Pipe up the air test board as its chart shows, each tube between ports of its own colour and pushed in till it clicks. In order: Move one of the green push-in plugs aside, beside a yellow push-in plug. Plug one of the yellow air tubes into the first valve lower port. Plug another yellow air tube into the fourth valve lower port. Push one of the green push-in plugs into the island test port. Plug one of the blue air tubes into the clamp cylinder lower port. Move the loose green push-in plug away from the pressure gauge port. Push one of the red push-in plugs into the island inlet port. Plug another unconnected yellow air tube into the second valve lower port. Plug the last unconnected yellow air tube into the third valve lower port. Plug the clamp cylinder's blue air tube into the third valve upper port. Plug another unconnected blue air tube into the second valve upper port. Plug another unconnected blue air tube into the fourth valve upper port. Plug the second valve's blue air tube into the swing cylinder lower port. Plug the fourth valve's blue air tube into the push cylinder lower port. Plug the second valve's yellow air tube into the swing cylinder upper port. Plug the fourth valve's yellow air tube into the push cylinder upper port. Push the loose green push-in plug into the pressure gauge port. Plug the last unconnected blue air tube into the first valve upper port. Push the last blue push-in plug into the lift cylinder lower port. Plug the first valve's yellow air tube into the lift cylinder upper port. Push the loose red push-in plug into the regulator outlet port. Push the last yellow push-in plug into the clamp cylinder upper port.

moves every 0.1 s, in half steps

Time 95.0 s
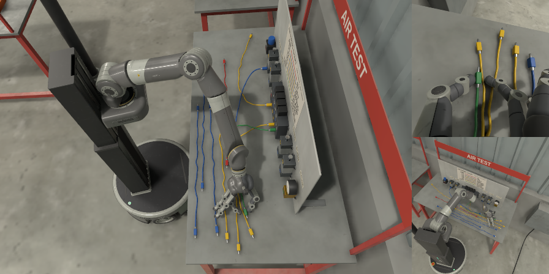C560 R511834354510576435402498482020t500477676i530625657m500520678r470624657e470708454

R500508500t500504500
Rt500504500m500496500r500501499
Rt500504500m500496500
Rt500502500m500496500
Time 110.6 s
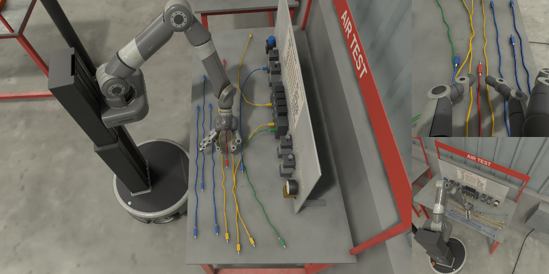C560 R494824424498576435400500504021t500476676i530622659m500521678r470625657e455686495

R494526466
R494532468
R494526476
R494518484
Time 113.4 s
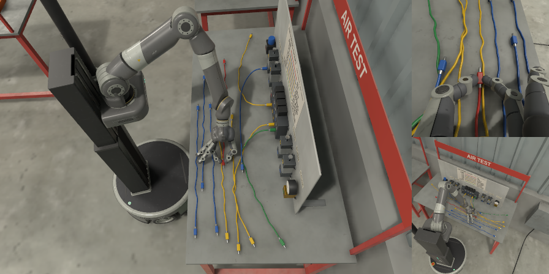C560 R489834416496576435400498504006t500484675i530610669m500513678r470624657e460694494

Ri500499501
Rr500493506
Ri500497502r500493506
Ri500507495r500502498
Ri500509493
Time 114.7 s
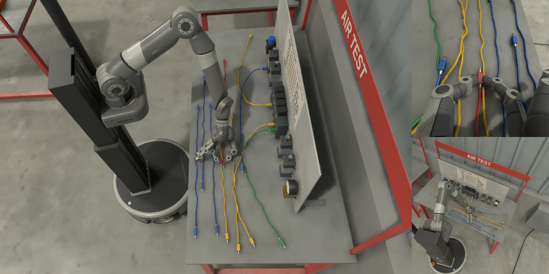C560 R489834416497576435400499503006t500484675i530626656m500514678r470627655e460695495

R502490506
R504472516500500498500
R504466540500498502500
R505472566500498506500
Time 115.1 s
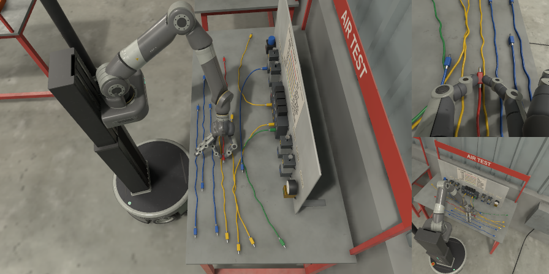C560 R489829420497576435400498503006t500484675i530626656m500513678r470626655e457689495

R509486588498498508500
R511498600500498508500e490494514
R511502604500498506500e496496500
R511500602500498504500e498498500
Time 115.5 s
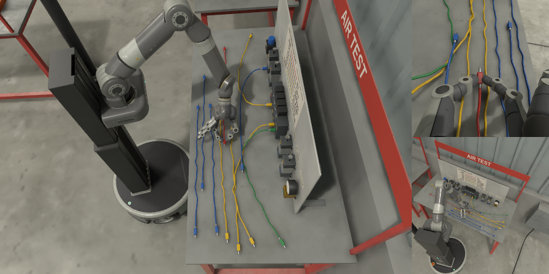C560 R492828445494575434400493500006t500484675i530626656m500513678r470626655e454687498

R511498602500498504500e498500504
R511492602500498502500e496500508
R513474594500490500500
R519458582500480500500
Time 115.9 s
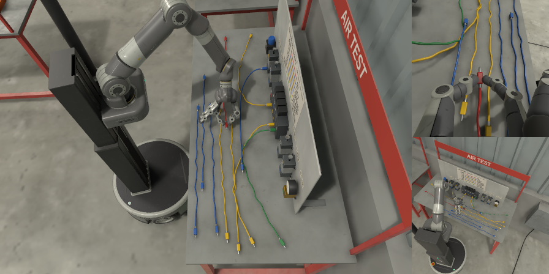C560 R495823467498575434401492494006t500484675i530626656m500513678r470626655e452685501

R527462564502472500500
R535472546502466498500
R538480534500464498500
R536484530500464498500
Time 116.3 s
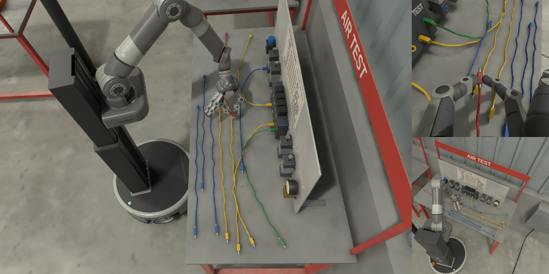C560 R503817477515575436405493469006t500484675i530626656m500513678r470626655e446680504

R536486526502464498500
R538484524502462496500
R536484524502462496500
R534486524502464498500
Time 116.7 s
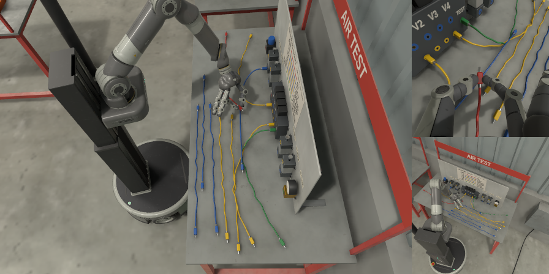C560 R512814483534575444418495443006t500484675i530626656m500513678r470626655e443676504

R534486522502464498500
R534484520502464498500
R534484522502464498500
R532486520502464498500
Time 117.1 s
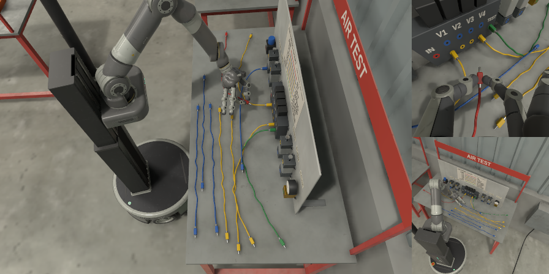C560 R520811488549576456437496422006t500484675i530626656m500513678r470626655e440673502

R534488520502464498500
R536490522504464498500
R538492524504464498500
R538496522502464498500
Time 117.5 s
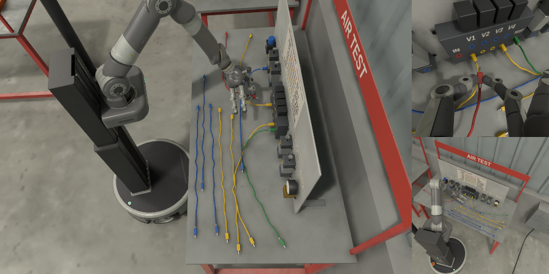C560 R528809494560576473461498408006t500484675i530626656m500513678r470626655e440671500

R540500522504464500500
R542506523504464500500
R542518519504468498500
R538530514504474498500
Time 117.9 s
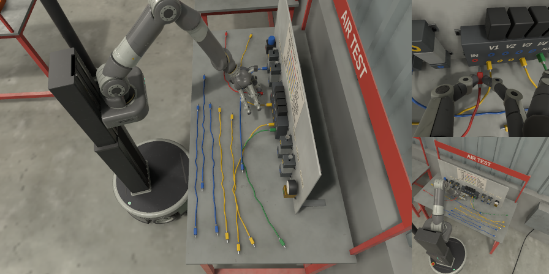C560 R537812498564576490485499401006t500484675i530626656m500513678r470626655e445673493

R532534508502480500500
R522534504502488500500
R512520502
R504506500502498498500
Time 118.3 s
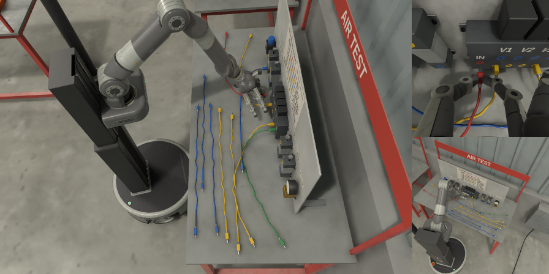C560 R542817500565576495493500400006t500484675i530626656m500513678r470626655e451678487

hold
hold
R506502498500498500500
R512502496500496500500
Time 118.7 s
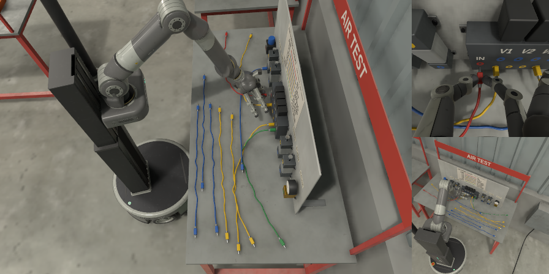C560 R542817499565576496495500400006t500484675i530626656m500513678r470626655e452679486

R514502498500496500500
R512500500
R510498500
R510498500
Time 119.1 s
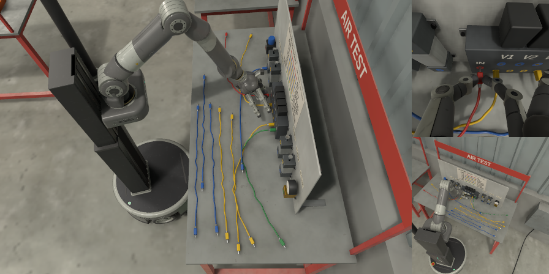C560 R545817499565576497496500400006t500484675i530626656m500514678r470626655e453680485

R508500500
R508500500
hold
hold
hold
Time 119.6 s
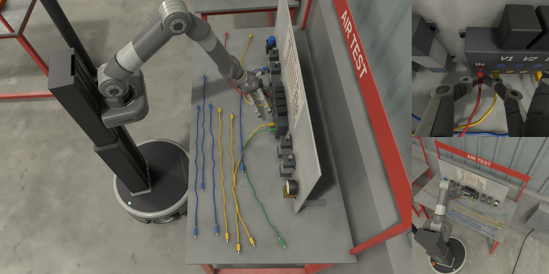C560 R546817499565576497496500400006t500484675i530626656m500514678r470626655e453680485

hold
R506502500
R512502500
R520502500
R520502502
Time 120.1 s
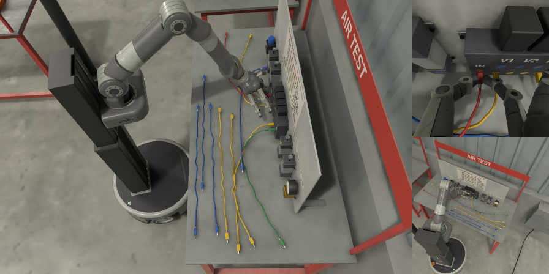C560 R547817499565576497496500400006t500484675i530626656m500514678r470626655e454680485

R522502500
R524504500
R522504500
R520502500
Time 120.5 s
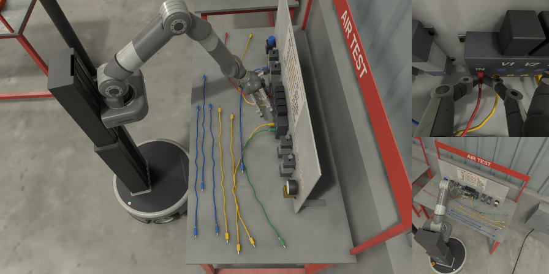C560 R548817499565576497496500400006t500485675i530626656m500514678r470626655e454681486

hold
R518502500
R514502500
R510502500
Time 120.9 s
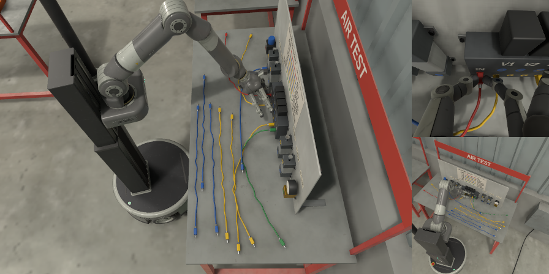C560 R548817499565576497496500400006t500485675i530626656m500514678r470626655e454681486

R504502500
R500502500
R496502500
hold
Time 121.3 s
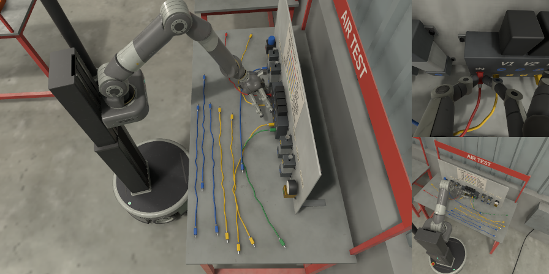C560 R548817499566575497496500400006t500484675i530626656m500514678r470626655e454681486

hold
Rt500524489m500463479
Rt500508497m500486495
R500500500t500499500m500501500
Rt500498500m500502500
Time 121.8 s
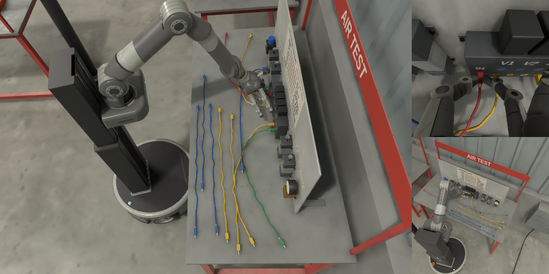C560 R548817499566575497496500400009t500483676i530626656m500515679r470626655e454681486

R502498500t500497499m500502499
R498494500t500496499m500503499
R488482500500496500500t500494500i500499501m500506499
R478470496500492500500t500496501m500504500r500499501
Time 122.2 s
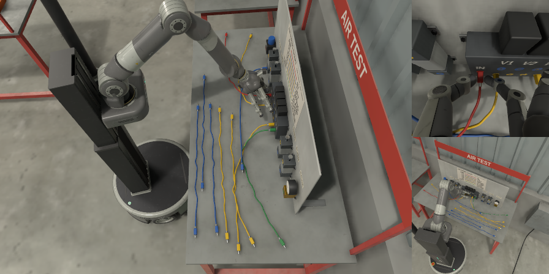C560 R547816499565576498497500400017t500479675i530626656m500519678r470626655e453679485

R464460490500484500500t500498501
R454460481500476500500r500499501
R450472475502472502500
R452484471502468502500
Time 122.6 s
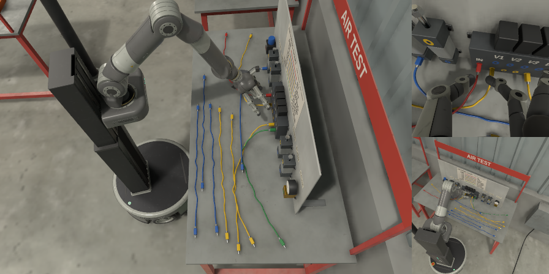C560 R537808496565576508513499401021t500477676i530625657m500521678r470625656e447670470

R456494471502466500500
R460500472502466500500
R462502472502466500500
R464504472502466502500
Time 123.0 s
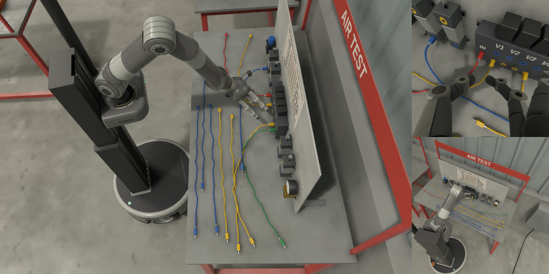C560 R528807490561576524538499407021t500477676i530625657m500521678r470625656e444669447

R468504470502466500500
R472506470502464500500
R476506472502462500500
R478506470502462500500
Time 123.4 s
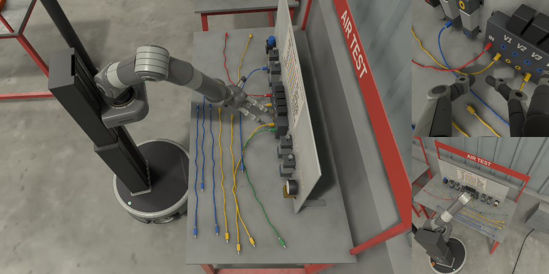C560 R521808484552576539561499421021t500477676i530625657m500521678r470625657e438676422

R476508470502464502500
R478506470502464500500
R478508470504464500500e447608375
R476512468502464500500e447612391
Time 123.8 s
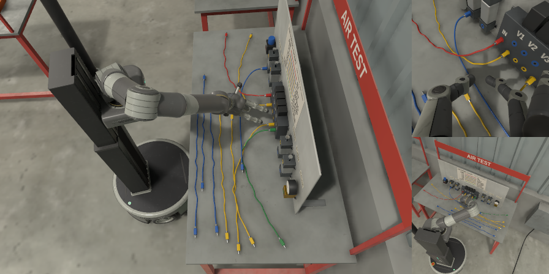C560 R515810478539576552580500441021t500477676i530625657m500521678r470625657e428694396

R474516468502464500500e455606417
R472520470502464502500e463592440
R470524472502464502500e473580458
R470526472502464500500e482568472
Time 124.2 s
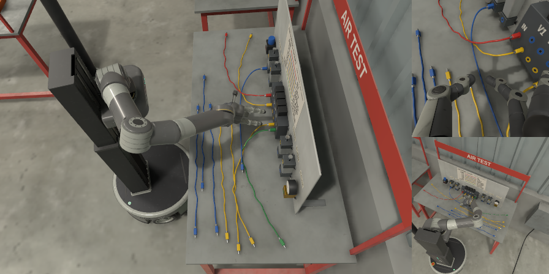C560 R508814472523576561594500465021t500477676i530625657m500521678r470625657e420714382

R472528476500466500500e488556480
R476532480500472502500e500546490
R482532486500476502500
R490532492500482502500
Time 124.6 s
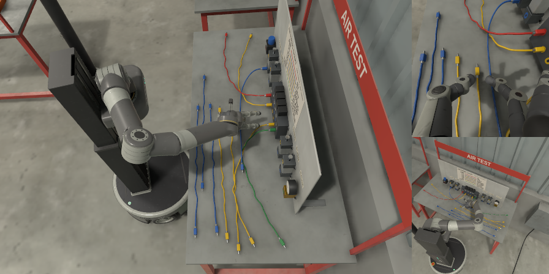C560 R503821467509575565599500487021t500477676i530625657m500521678r470625657e419725379

R494524496500490500500
R498512498500496500500
hold
hold
